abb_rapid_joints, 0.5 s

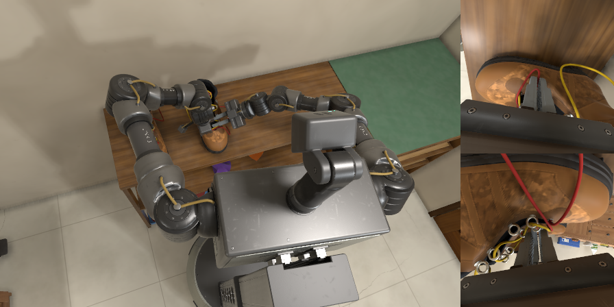R joints 64 16 -94 77 -25 12 29, 537 93 114, 0 85 -52, -90 -23 -37, 14. L joints 86 22 -113 103 -59 -24 89, 533 143 98, 28 -7 -96, 94 21 26, 4. Torso joints 841. Base. Camera -100 242 1196, 41 -16 -90, -16 -98 10
T_ROB_R: MoveAbsJ [64.3,15.7,-93.7,77.3,-25.1,12.3,29.0], vmax, fine, tool0;
T_ROB_R: g_MoveTo 14.5;
T_ROB_L: MoveAbsJ [86.1,22.3,-113.3,102.9,-58.8,-24.1,89.1], vmax, fine, tool0;
T_ROB_L: g_MoveTo 3.8;
Set_torso [841.0];
Set_base [0.0,0.0,0.0];

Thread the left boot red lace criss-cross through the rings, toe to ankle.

T_ROB_R: MoveAbsJ [63.6,13.9,-94.1,74.0,-24.6,13.4,28.0], vmax, fine, tool0;
T_ROB_L: MoveAbsJ [87.0,20.4,-114.2,102.1,-58.5,-23.3,90.4], vmax, fine, tool0;
T_ROB_L: g_MoveTo 0.4;
Set_torso [839.9];
